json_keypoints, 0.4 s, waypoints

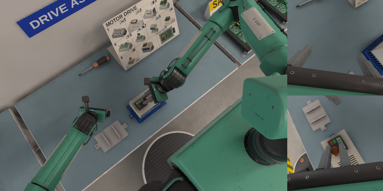R 409 28 162, 20 54 -81, 94 -35 0, 19. L 532 215 115, 44 -46 -77, -71 -70 1, 110. Base. Camera 174 228 1064, 27 -22 -94, -62 -79 1
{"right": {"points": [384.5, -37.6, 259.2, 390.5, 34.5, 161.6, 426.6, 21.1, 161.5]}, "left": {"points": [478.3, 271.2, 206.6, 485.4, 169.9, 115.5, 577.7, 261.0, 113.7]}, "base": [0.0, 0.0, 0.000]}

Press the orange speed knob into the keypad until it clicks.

{"right": {"points": [389.5, -29.3, 241.1, 399.7, 40.9, 143.4, 425.7, 31.5, 143.3]}, "left": {"points": [478.0, 270.6, 207.0, 485.1, 169.4, 115.8, 577.4, 260.5, 114.2]}, "base": [0.0, 0.2, 0.000]}
